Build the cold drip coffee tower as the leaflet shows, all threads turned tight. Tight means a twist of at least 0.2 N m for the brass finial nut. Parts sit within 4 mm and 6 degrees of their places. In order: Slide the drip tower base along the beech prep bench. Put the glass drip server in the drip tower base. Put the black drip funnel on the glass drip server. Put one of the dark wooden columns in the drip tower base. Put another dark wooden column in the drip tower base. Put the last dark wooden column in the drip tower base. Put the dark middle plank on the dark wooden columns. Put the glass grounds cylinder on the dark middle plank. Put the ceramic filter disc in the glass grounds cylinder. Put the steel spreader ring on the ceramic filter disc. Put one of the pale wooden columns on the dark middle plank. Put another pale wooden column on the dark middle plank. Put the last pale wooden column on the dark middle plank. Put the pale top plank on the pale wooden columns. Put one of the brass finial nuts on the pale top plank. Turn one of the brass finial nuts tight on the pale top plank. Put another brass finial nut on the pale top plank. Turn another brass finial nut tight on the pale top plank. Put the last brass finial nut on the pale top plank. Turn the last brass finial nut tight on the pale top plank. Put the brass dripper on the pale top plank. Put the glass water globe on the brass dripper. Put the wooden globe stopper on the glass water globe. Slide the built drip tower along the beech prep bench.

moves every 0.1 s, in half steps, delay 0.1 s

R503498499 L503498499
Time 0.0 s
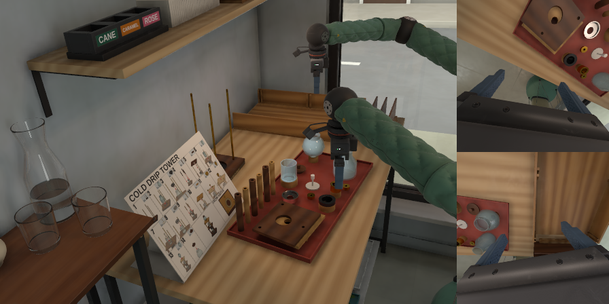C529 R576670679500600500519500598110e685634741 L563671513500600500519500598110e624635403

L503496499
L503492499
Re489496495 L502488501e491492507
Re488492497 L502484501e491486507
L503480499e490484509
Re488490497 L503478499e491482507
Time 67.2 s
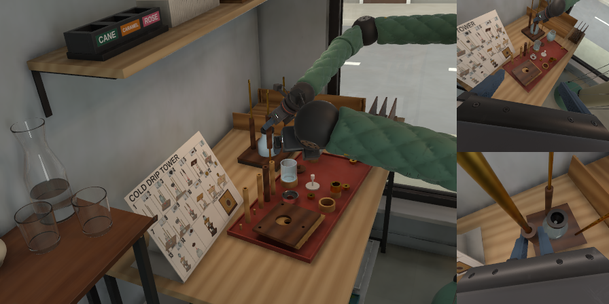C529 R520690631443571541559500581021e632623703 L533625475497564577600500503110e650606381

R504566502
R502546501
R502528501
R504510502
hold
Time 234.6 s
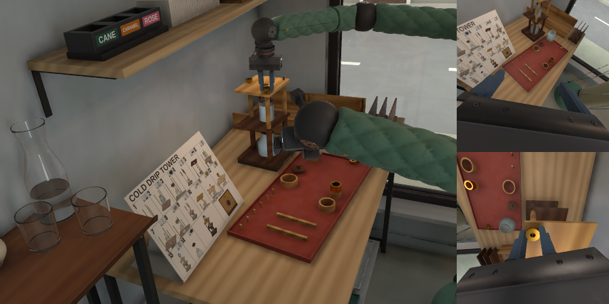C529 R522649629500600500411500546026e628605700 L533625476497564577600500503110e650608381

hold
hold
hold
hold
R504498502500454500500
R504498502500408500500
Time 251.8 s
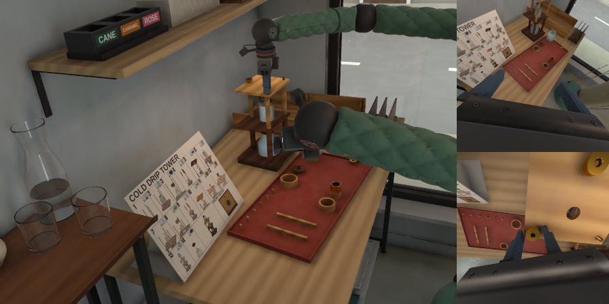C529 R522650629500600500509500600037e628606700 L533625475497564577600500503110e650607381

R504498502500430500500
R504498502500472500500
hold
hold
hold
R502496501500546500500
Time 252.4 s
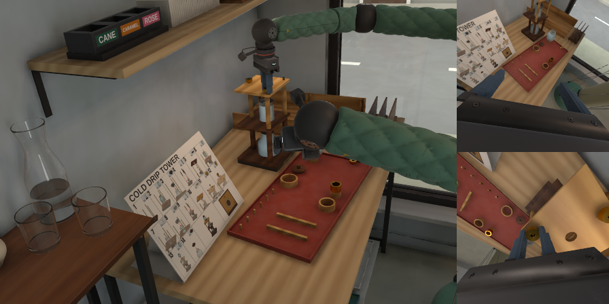C529 R522650629500600500458500591025e628606700 L533625476497564577600500503110e650607381

R502496501500592500500e488500482 Le483500510
R502496501500614500500 Le481508509
R502496501500616500500
R504496502500616500500
R503496503500616500500
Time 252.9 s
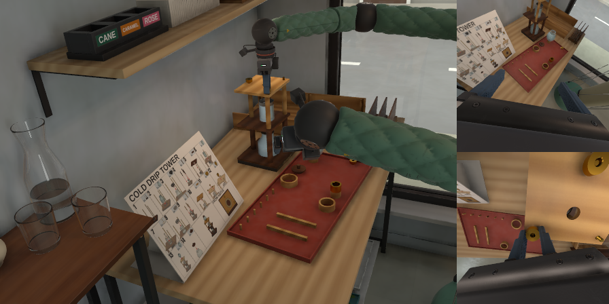C529 R522650629500600500539500592025e628606700 L533625476497564577600500503110e650608381

R503496503500616500500
R503496503500614500500
R503496503500616500500
R503496503500618500500
R503496503500616500500
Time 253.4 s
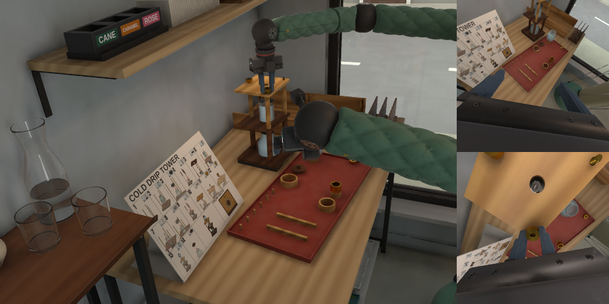C529 R522650629500600500599500512025e628606700 L533625475497564577600500503110e650607381

R503496503500616500500
R503496503500616500500e486500481
R506496502500614500500
R506496502500614500500
R506496502500618500500
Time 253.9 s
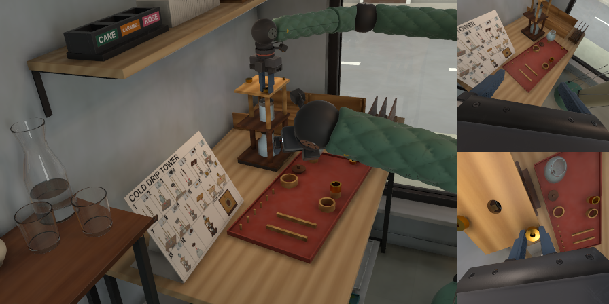C529 R522650629500600500561500420025e628606700 L533625475497564577600500503110e650608381

R506496502500614500500
R506496502500616500500
R506496502500616500500
R506496502500616500500
R506496502500616500500
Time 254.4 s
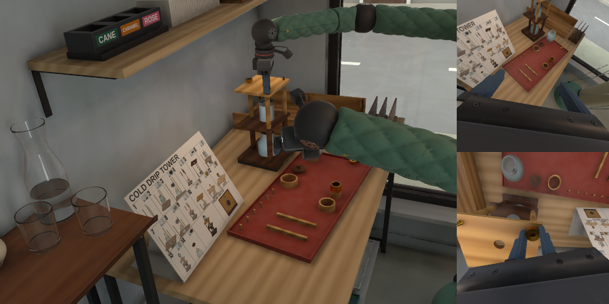C529 R522650629500600500462500408025e628606700 L533625476497564577600500503110e650608381

R506496502500614500500e484500481
R506496500500614500500 Le481506509
R506496500500616500500
R504496500500614500500
R504496500500614500500
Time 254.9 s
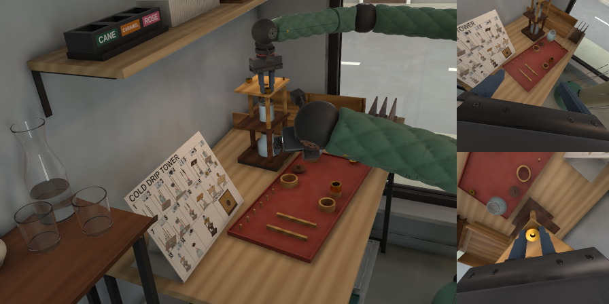C529 R522650630500600500401500487025e628606700 L533625476497564577600500503110e650608381

R504496500500614500500e486504481
R504496500498608499512
R504496502498568499500
hold
R502498501500504500500
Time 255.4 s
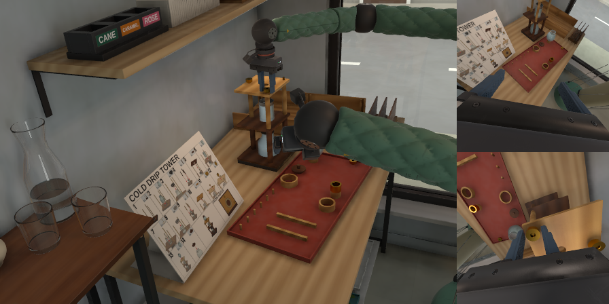C529 R522650630500600500423500564037e628606700 L533625475497564577600500503110e650608381

R502498501
hold
hold
hold
R504496502500456500500
R504496502500410500500
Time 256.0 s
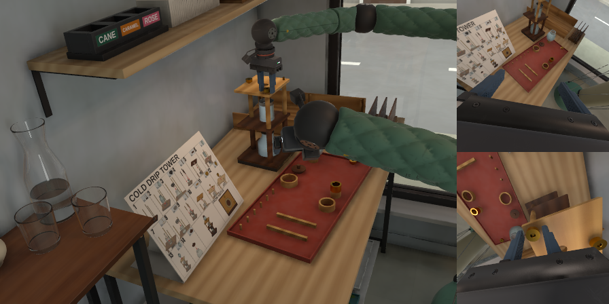C529 R522650629500600500422500562037e628606700 L533625476497564577600500503110e650608381

R504498502500388500500
R504498502500390500500
R504498502500390500500
R503496503500390500500
R503496503500390500500
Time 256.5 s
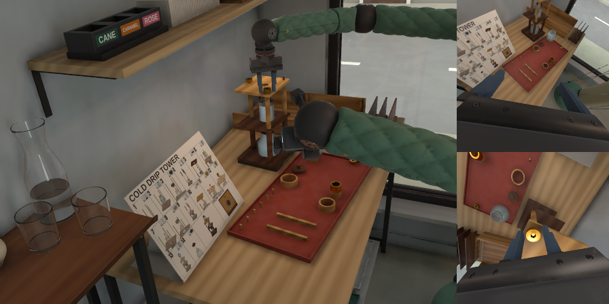C529 R522650629501600500402501478037e628607700 L533625475497564577600500503110e650608381

R504496502500390500500
R502498501499390502500
R502498501499388502500
R503498503500388500500e489498485 Le483504510
R504496502500388500500
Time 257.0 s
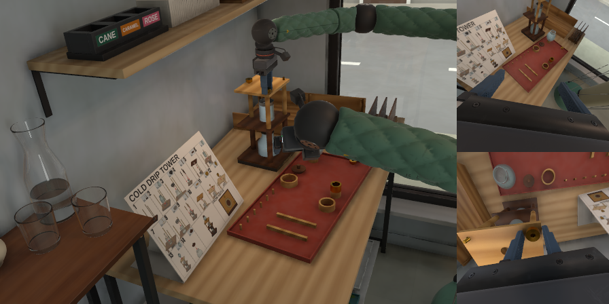C529 R522650629500600501466500406037e628607700 L533625475497564577600500503110e650608381

R504496502500388500500
R504498502500390500500
R504498502500390500500
R504496502500388500500
R504496502500388500500
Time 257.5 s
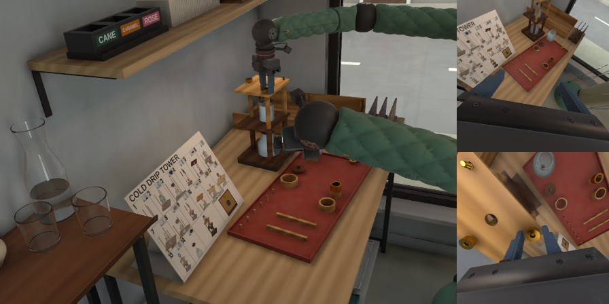C529 R522650629500600501569501428037e628606700 L533625475497564577600500503110e650608381

R503498503498390499500
R501498503498388499500
R502496501500390500500
R504496502500388500500
R504496502500388500500
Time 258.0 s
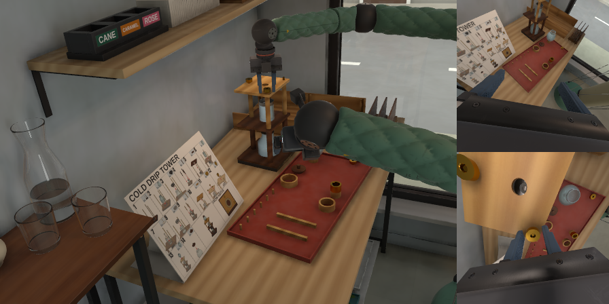C529 R522650629500600500598500519037e628606700 L533625476497564577600500503110e650608381

R504498502500388500500
R504496502500390500500
R504496502500388500500
R502496501500388500500
R502498501500388500500
